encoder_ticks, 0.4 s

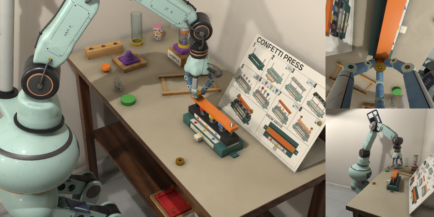R joints 24 18 98 6 53 170, 438 -195 903, 1 1 -100, -96 30 -1, 21, tips 0 -19 146, 17 9 146, -15 9 147. Torso joints 174. Camera -411 -1371 1895, 42 69 -59, 86 -52 0
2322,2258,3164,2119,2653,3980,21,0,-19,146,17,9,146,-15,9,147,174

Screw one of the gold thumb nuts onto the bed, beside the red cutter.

2321,2257,3165,2114,2651,3569,32,0,-25,147,22,13,147,-20,12,147,174
